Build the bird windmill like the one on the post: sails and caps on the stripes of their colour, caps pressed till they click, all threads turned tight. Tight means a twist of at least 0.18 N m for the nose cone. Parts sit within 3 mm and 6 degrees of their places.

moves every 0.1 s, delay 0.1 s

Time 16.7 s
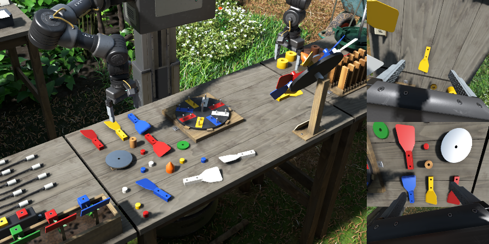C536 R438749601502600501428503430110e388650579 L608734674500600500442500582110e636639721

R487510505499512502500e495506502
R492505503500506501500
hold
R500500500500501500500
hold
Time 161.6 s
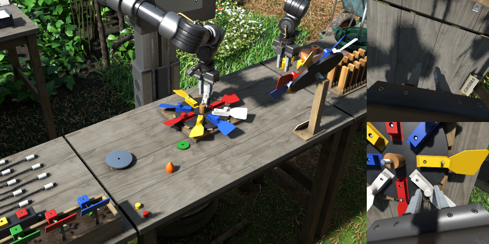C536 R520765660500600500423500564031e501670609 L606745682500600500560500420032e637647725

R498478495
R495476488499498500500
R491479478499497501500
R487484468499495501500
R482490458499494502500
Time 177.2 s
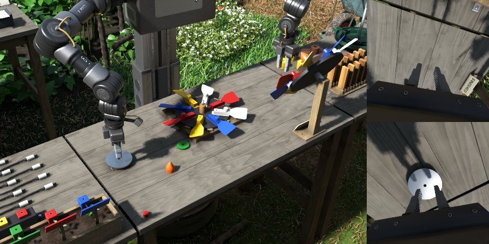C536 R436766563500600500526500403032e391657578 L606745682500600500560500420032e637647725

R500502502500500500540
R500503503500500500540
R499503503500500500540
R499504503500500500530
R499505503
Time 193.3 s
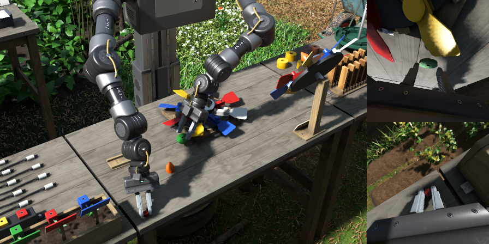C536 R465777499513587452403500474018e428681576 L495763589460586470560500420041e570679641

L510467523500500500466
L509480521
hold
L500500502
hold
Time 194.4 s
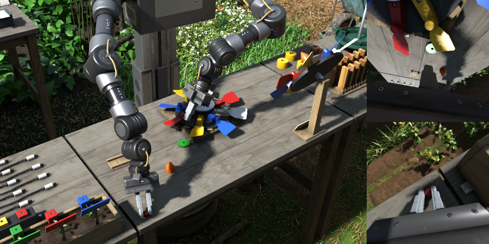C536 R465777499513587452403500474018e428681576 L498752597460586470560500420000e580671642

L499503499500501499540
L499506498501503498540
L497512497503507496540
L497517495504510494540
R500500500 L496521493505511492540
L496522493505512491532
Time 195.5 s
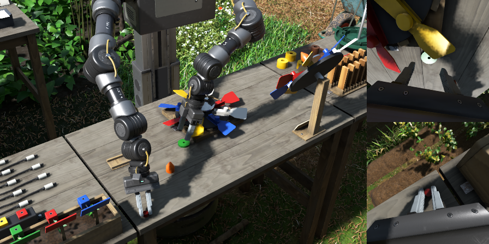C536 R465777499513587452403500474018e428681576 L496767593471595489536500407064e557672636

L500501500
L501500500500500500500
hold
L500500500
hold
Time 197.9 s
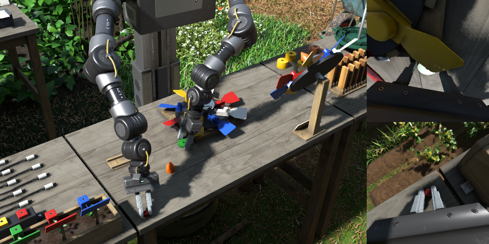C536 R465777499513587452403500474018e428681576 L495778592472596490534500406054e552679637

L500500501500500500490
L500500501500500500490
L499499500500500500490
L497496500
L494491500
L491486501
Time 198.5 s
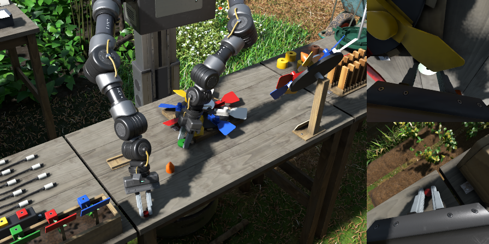C536 R465777499513587452403500474018e428681576 L495777592472596490534500406046e552678637

L490479501
L490472501
L494466503
L499462507
L507464515501499500500
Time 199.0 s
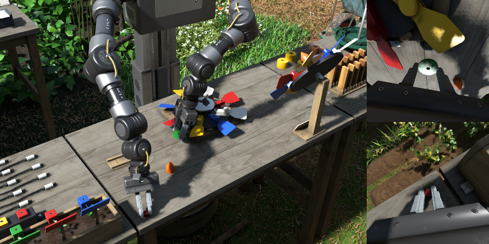C536 R465777499513587452403500474018e428681576 L490765593473596490534499406046e552670635

L513469524501498500500
L520477534501498500500
L525484544500497500500
L529491551500497500500
L531495554501497500500
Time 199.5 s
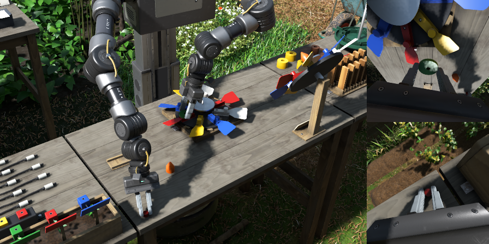C536 R465777499513587452403500474018e428681576 L498750607473596488537499407046e570661637

L530499552501497500500
L526502546501497500500
L521505537501497500500
L515507527501498500500
L509508518
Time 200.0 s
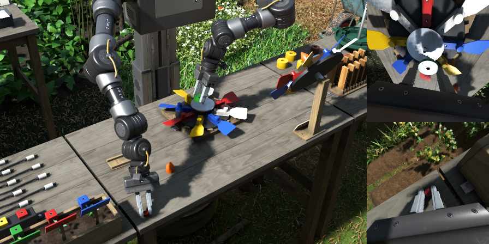C536 R465777499513587452403500474018e428681576 L512750632474596487542499409046e588663645

L505507509
L501505503
L500502500
hold
hold
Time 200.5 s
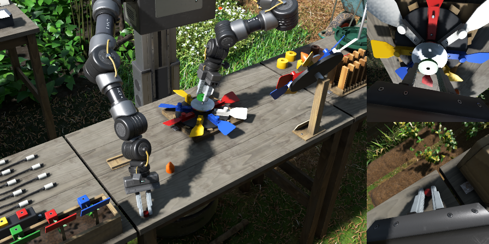C536 R465777499513587452403500474018e428681576 L515753636474596488543500410046e591665647

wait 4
L500502500
L501504500
L501505500
L500505500
L500504500
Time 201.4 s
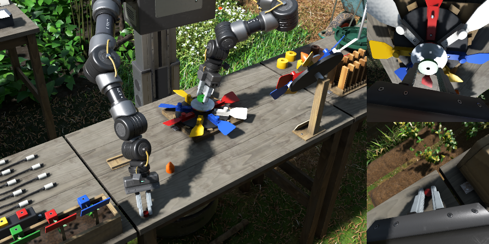C536 R465777499513587452403500474018e428681576 L515754636474596487543500410046e591666648

L500504501
L500505501
L500506500
hold
L501501500
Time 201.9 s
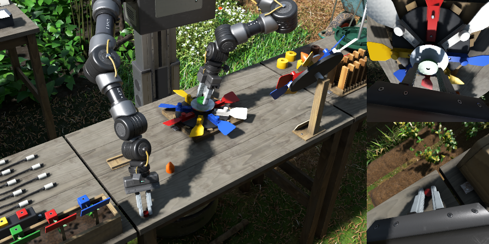C536 R465777499513587452403500474018e428681576 L515756636474596487543500410046e591669648

Le499497499
hold
hold
hold
L500502500
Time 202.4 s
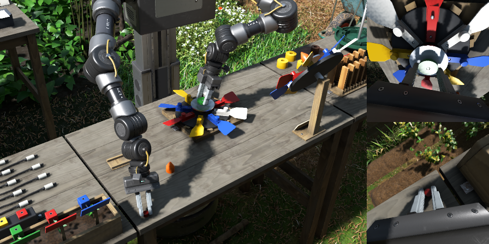C536 R465777499513587452403500474018e428681576 L515757636474596488543500410046e591668648

L500504500
L500506500
L500506500
L500505501
L500505501
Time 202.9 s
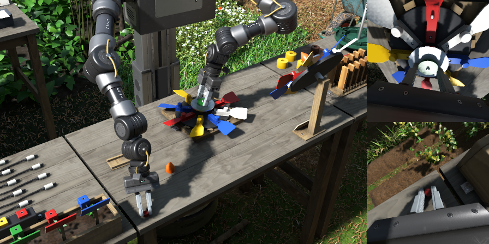C536 R465776499513587452403500474018e428681576 L515758636474596487543500410046e591669648

hold
hold
L500502501
L500500501
L500498501
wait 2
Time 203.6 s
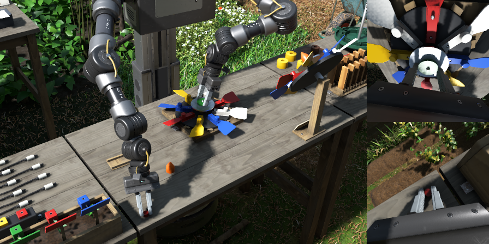C536 R465777499513587452403500474018e428681576 L515758636474596487543500410046e591669648

L500501500
L500502501
L500502501
L500502500
L500502500
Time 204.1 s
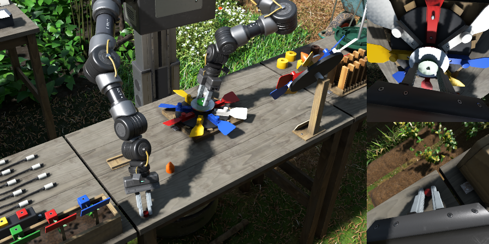C536 R465777499513587452403500474018e428681576 L515758636474596487543500410046e591670648

L500502500
L500502500
L500502500
hold
hold
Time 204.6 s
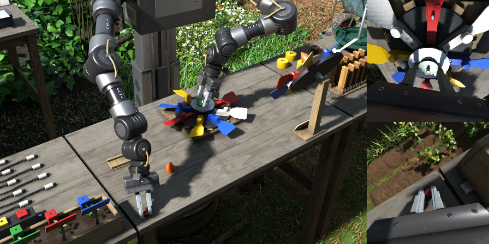C536 R465777499513587452403500474018e428681576 L515759636474596487543500410046e591671648

L500501500500499500518
hold
hold
hold
hold
hold
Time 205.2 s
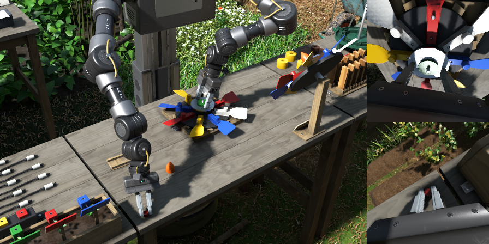C536 R465777499513587452403500474018e428681576 L515760636474596487544500410065e591671648

R500498500 L500498500
R500495500 L500495500
R500489500 L503490502
R501482502 L508486505500500499500
R503476507500499500500 L516484508501499498500
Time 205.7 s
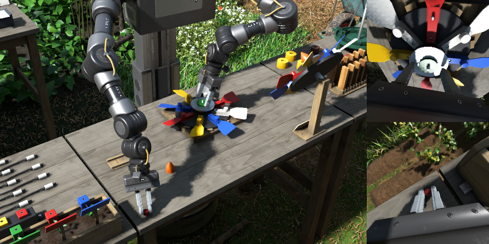C536 R465774499513587452403500474018e427679575 L516757637474596487544500410064e592669648

R507474515500497500500 L526482513501499498500
R512476525500495500500 L536484519502498497500
R517479535500493500500 L546488524502497496500
R522484546500491500500 L553491527503496496500e536480530
R526488553501489500500 L555492528503497496500e538481536
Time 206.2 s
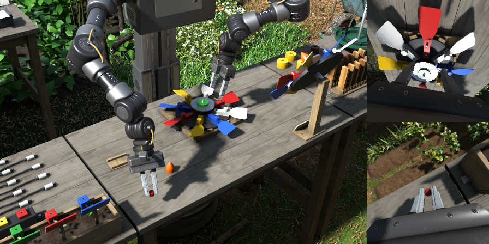C536 R471762511517586452406500466018e416669573 L534749646480597489547500412064e603660655

R528491557501488500500 L557493529503497495500
R529492559500488500500 L557493530503496495500
R529493559500488500500e503496499 L556493529503496495500
R528492559501488500500e509495498 L557493529503497495500
R528492559501489500500 L557493529503497495500
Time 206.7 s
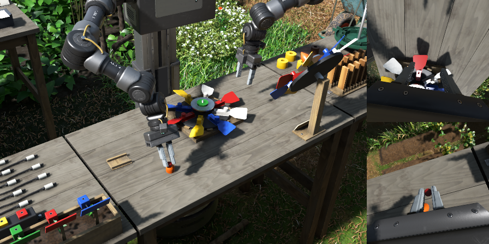C536 R486757541526586457415500447018e412665573 L563745660488599492553500415064e623652678

R529492559501489500500 L557493529503496495500
R528492559500488500500 L556493528503496495500
R528492559500488500500 L555494528503497496500e513489558
R528493559500488500500 L550496526503497496500
R528493559501488500500e542499500 L544500523503497496500
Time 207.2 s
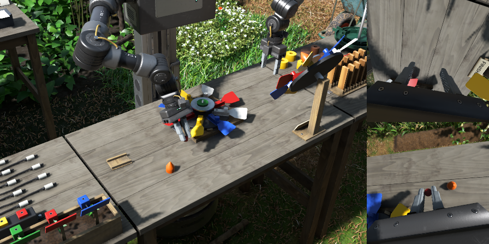C536 R500752571535586463428500431018e422665572 L592742675496600497558500418064e636646710

R528494559501488500500e548499502 L534504517502498497500
R528495558500489500500e555501506 L524507511501499498500
R528498559500489500500e559504511 L514508507501499498500
R528499560500488500500e562503516 L506507503
R528500560500488500500 L501505500
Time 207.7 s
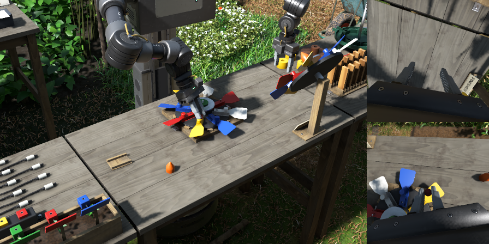C536 R515750602542586472444500417018e448666574 L606744682500600500560500420064e637647726

R528500560500488501500
R527500559500488501500
R527500560500488500500e563492536
R525501556500489500500e557490538
R523504550500490500500e544499535
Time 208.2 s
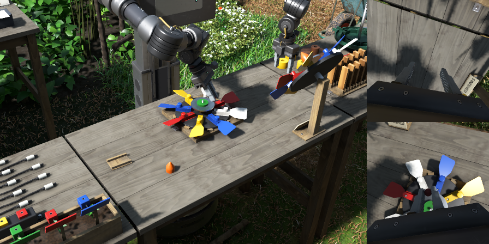C536 R530750633547586481463500407018e481666588 L606745682500600500560500420064e637647725

R519509541501492500500e525514527
R513514530501494500500e511523518
R508516518e503524511
R504517509500498499500
R501515504
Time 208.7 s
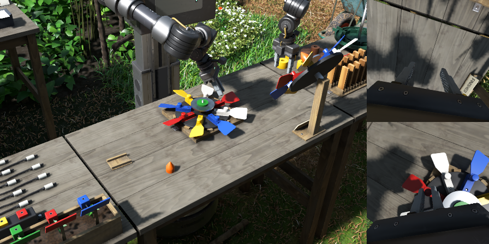C536 R537756650548587487473500404018e494672602 L606745682500600500560499420064e637647725

R500510501
R499506500
hold
hold
hold
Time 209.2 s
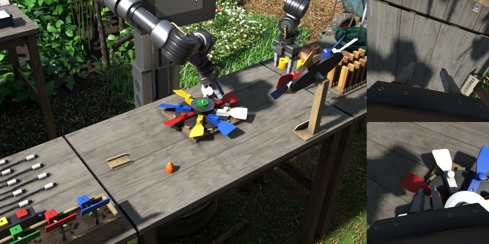C536 R537760651549586487474500403018e492677602 L606745682500600500560499420064e637647725

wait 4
R500502500
R500504500
R499504500
R499504500
R500504500
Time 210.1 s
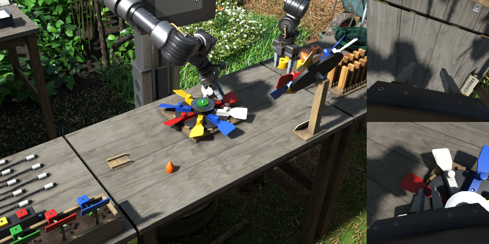C536 R537761651549586487474500403018e492678602 L606745682500600500560500420064e637647725

R500505500
R500505500
R499504500
R499503500
R499503500
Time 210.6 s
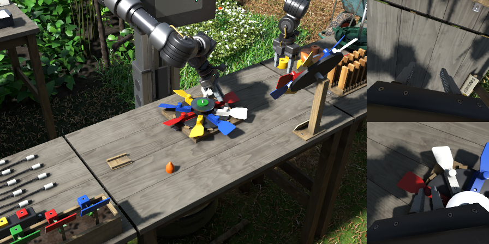C536 R538764650549586487474500403018e491680602 L606745682500600500560500420064e637647725

hold
hold
R500503501
hold
hold
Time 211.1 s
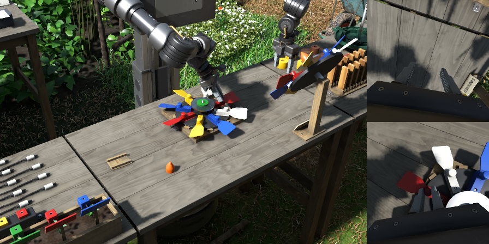C536 R538764650549586487474500403018e491680601 L606745682500600500560499420064e637647725

R499503500500500501514
hold
hold
R500502500
hold
R500499501
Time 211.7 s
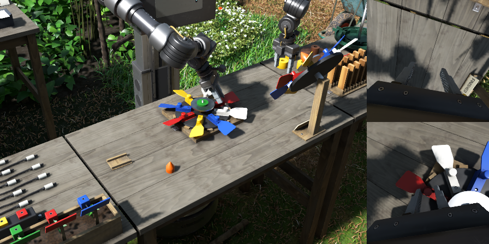C536 R537765650548587487474499403032e491681602 L606745682500600500560500420064e637647725

R500497501
R500495500
R500490500
R500484500
R500479500501500501500
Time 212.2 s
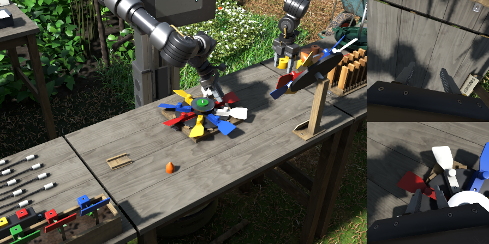C536 R537763651548587487474500403032e492679602 L606745682500600500560500420064e637647725

R499477500501500504500
R500479500502500507500
R500485500503500511500
R499491500504500514500
R499496500505500517500e508481505
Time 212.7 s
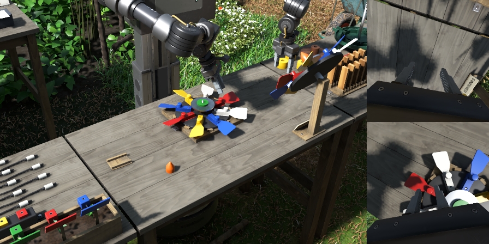C536 R537753651540591490474500403032e495669602 L606745682500600500560499420064e637647725

R498500500505500519500e512477509
R498503500504500519500
R499506501504500516500
R499509501504500513500
R499512500503500509500
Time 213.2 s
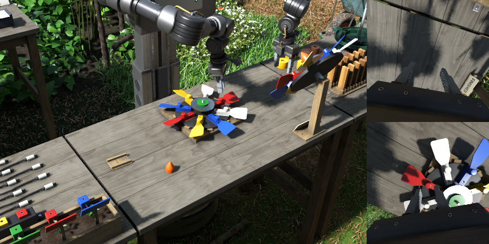C536 R537753651510599497474500403032e500661605 L606745682500600500560499420064e637647725

R499513499502500505500
R499511500501500503500
R499508500500500501500
R500505500
R500503500
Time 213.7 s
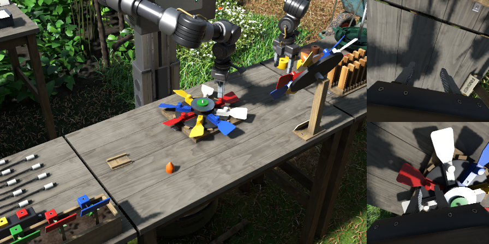C536 R536758651500600500474500403032e502665608 L606745682500600500560500420064e637647725

hold
hold
hold
R500499500500500500468
hold
hold
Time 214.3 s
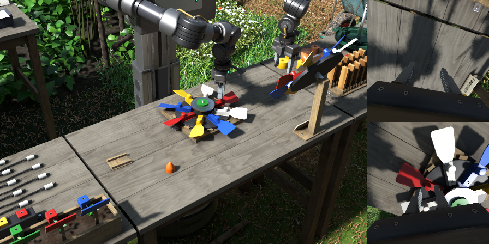C536 R536759651500600500474500403032e502666608 L606745682500600500560499420064e637647725

hold
hold
hold
hold
hold
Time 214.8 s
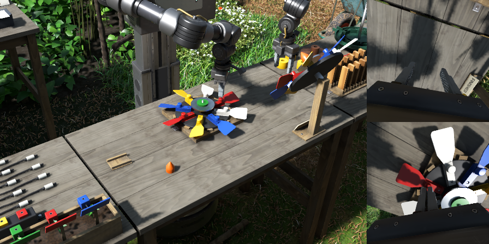C536 R537759651500600500474500403000e502666608 L606745682500600500560500420064e637647725

R500502500
R501505500
R501507500
R501507500
R500506500
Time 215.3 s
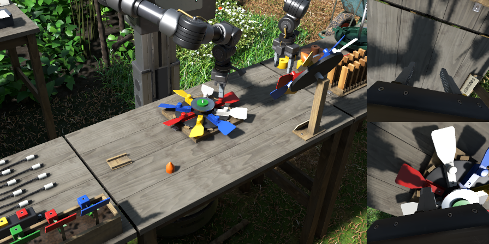C536 R537761651500600500474500403000e502667609 L606745682500600500560500420064e637647725

R500506500
R500505500
hold
hold
hold
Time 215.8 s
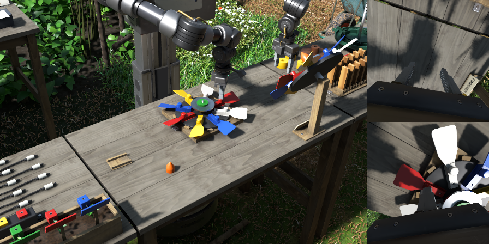C536 R537763651500600500474500403000e502668609 L606745682501600500560499420064e637647725

R500506500
R499508500
R499511500
R499514500500500500500
hold
hold
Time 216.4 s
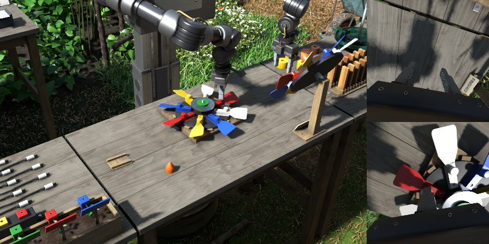C536 R537763651500600500474500403000e502668609 L606745682501600500560499420064e637647725

hold
R500508500e501502502
R499502500
R497496501
R493491504
R483490511
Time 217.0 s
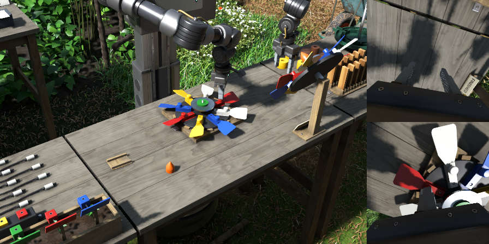C536 R536762651500600500474500403000e502667609 L606746682500600500560500420064e637647725

R472493518
R467498521
R469502520
R479506513
R490508506
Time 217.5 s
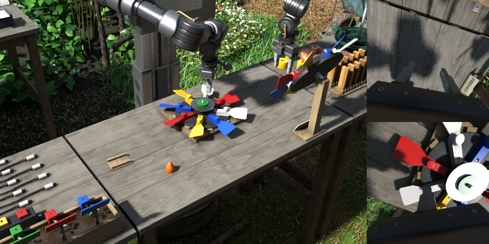C536 R523760660500600500474500403000e501668608 L606745682500600500560499420064e637647725

R496509502 L500500500
R499510501
R500511500
R500513500
R500514500
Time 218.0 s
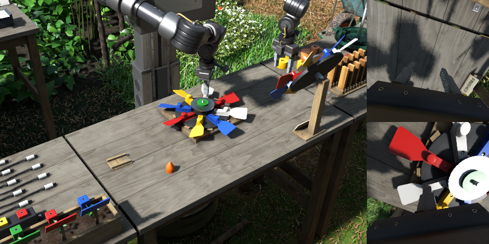C536 R521763661500600500474500403000e501671609 L606745682501600500560499420064e637647725

hold
hold
hold
hold
R500508500
R499502500
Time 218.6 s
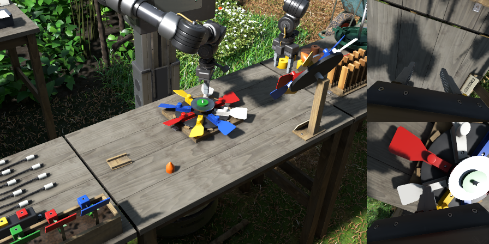C536 R521763661500600500474500403000e501671609 L606745682501600500560499420064e637647725

R497496499
R492492498
R480490496
R468493493e490494486
R462498492e490494486
